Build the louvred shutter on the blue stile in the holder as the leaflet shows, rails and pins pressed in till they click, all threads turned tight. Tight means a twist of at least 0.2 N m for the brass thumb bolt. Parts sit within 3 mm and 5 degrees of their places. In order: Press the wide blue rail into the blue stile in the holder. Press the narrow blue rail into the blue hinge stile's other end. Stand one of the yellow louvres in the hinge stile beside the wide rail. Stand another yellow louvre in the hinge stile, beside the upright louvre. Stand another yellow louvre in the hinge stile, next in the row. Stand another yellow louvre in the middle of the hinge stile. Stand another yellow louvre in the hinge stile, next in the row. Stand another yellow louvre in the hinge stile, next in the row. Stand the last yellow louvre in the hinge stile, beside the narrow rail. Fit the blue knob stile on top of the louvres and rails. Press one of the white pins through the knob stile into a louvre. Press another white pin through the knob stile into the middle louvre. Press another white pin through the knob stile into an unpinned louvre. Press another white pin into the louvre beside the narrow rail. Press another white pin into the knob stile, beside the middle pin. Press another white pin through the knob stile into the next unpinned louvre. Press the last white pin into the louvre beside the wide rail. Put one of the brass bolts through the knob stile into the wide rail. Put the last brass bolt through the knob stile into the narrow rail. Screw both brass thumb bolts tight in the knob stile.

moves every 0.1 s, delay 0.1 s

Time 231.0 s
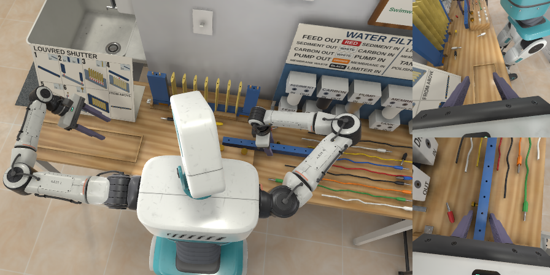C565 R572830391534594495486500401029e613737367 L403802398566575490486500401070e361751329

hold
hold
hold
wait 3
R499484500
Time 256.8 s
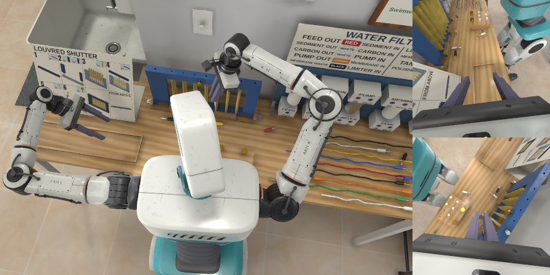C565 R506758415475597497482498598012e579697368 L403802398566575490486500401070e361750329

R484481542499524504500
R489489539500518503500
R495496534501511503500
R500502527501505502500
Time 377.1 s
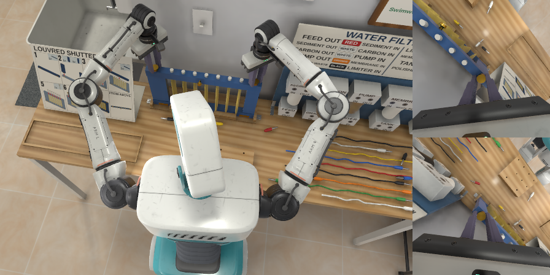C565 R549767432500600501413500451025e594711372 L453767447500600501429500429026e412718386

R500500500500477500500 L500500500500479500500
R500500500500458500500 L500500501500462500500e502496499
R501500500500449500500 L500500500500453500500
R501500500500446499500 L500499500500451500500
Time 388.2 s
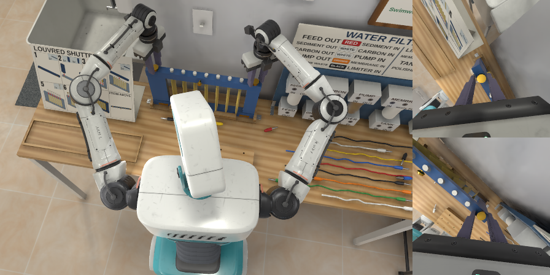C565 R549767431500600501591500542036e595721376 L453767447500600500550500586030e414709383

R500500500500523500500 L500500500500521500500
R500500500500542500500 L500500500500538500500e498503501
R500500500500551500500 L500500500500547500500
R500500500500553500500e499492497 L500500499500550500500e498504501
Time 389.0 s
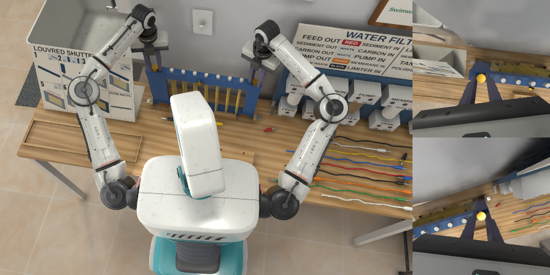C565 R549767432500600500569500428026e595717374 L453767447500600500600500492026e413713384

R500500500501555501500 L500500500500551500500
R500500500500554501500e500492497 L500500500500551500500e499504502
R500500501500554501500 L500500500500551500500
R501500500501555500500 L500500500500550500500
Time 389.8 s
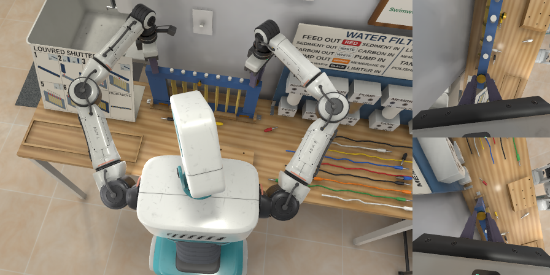C565 R549767432500600501428500431026e594712372 L453767447500600500505500400026e412716386

hold
hold
R500500500 L500500500500501501521
hold
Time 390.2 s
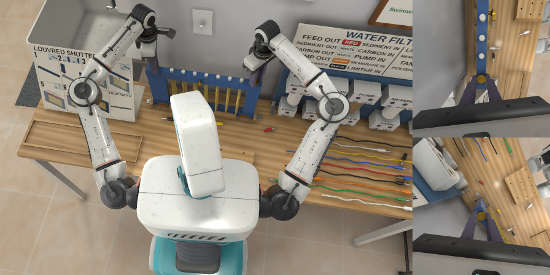C565 R549767432500600501425500433025e594712372 L453767447500600500501500400026e412716386

hold
hold
hold
hold
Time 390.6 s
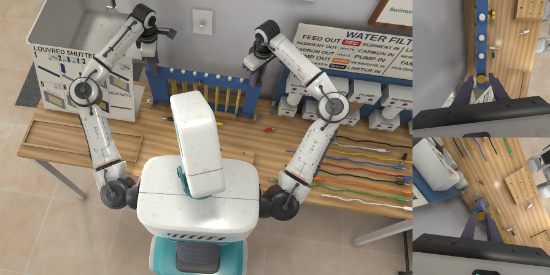C565 R549767432500600501425500434025e594712373 L453767447500600500500500400047e412716386

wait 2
R500500500500499500511
R500500500500495500500
R500500500500477500500
R500500500500458499500e501503501
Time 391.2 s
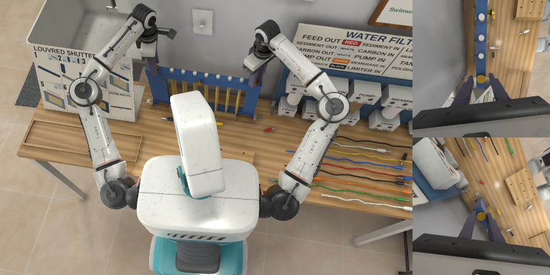C565 R549767432500600501436500423036e594713373 L453767447500600500500500400047e413716386

R500500500500449499500
R500500500500447500500
R500500500500447500500
R500500500500447499500
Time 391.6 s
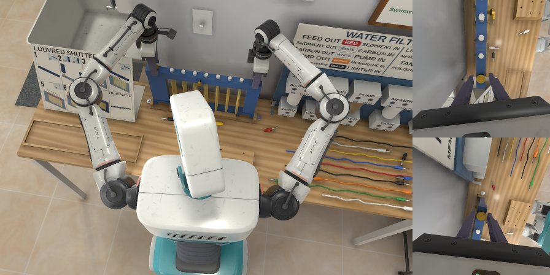C565 R549767432500600501518501402036e595716374 L453767447500600500500500400047e412716386

R500500500500446499500e500503501
R500500500500450500500
R500500500500469500500
R500500500500489500500 L500500500
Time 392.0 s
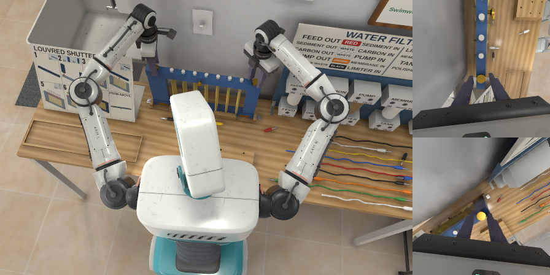C565 R549767432500600501568501427036e595717374 L453767447500600500500500400047e412716386

hold
hold
R500500500500501500476
R500500500500505500500
R500500500500520500500
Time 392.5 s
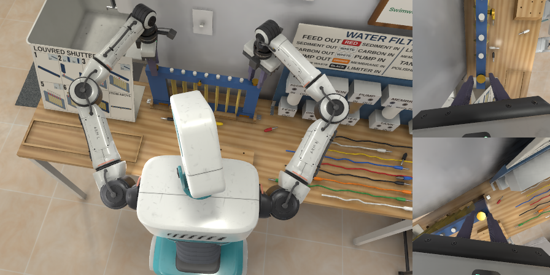C565 R549767432500600501569501427032e595717374 L453767447500600500500500400047e412716386

R500500500500535500500
R500500500500544500500
R500500500500547500500
R500500500500547501500e499493497
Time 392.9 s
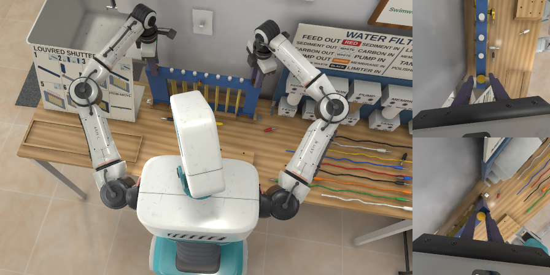C565 R549767432500600501515501401026e595716374 L453767447500600500500500400047e412716386

R500500500500544501500
R500500500500529500500
R500500500500511500500
hold
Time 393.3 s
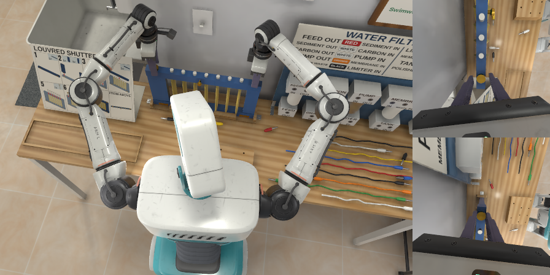C565 R549767432500600501473501404025e594714373 L453767447500600500500500400047e412716386

hold
R500500500500522500500
R500500500500544500500
R500500500501552500500
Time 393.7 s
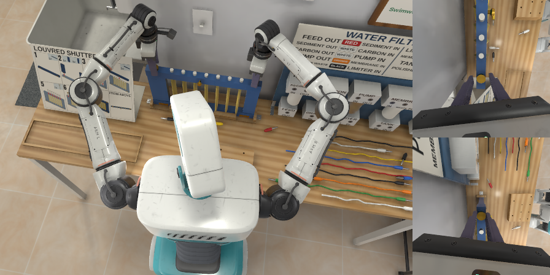C565 R549767432500600500445501417026e594713373 L453767447500600500500500400047e412716386

R500500500501549501500e500492495
R500500499500531501500
R500500500500513500500
R500500500
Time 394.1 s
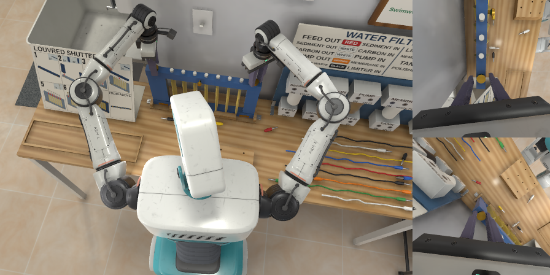C565 R549767432500600501413500450026e594711372 L453767447500600500500500400047e412716386

hold
R500500500500501500521
hold
hold
hold
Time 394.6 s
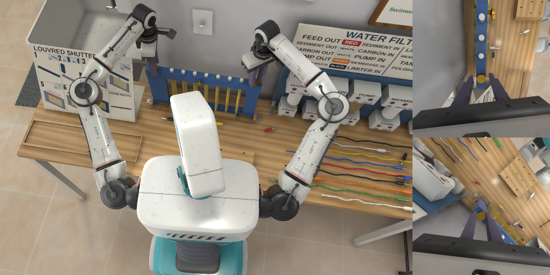C565 R549767432500600501413500451047e594711372 L453767447500600500500500400047e412716386

R500500500500500500500
hold
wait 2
R500489499 L500490499
R499478496 L499481496
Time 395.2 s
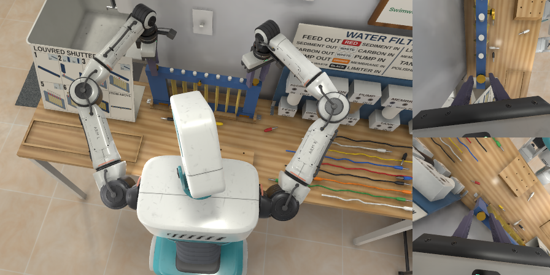C565 R549764431500600501413500451047e593711372 L453764447500600500500500400047e413716386

R498474488 L498480489
R496477480 L497485481
R494478470 L495489471e476491485
R494479462 L493493462e469492481
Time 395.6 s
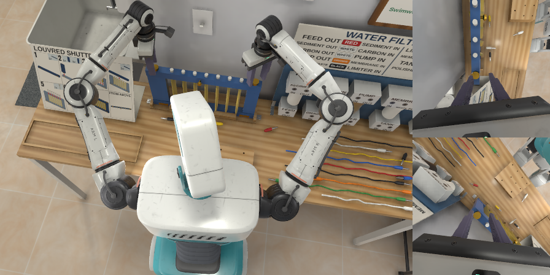C565 R547755423500600501413501451047e595706367 L452759439500600501500501400047e407712381

R494484460 L492498455e467497480
R494491463 L492503453e467502479
R495496470 L493507457e471504481
R496498477 L493509462e476504483
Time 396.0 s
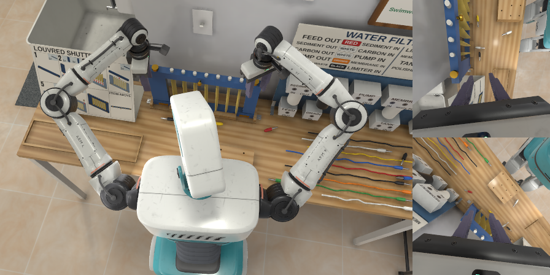C565 R545750406500600502413501451047e601702360 L448760417500600502500502400047e393712372

R498500488 L495509470e481505487
L497508478
L499505489
R500500500
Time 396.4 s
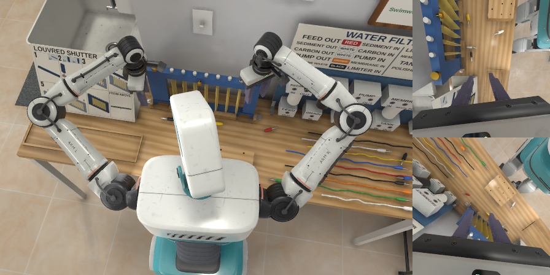C565 R544750404500600501413501451047e602702359 L447763410500600501500501400047e387714368

L500500499
hold
hold
hold
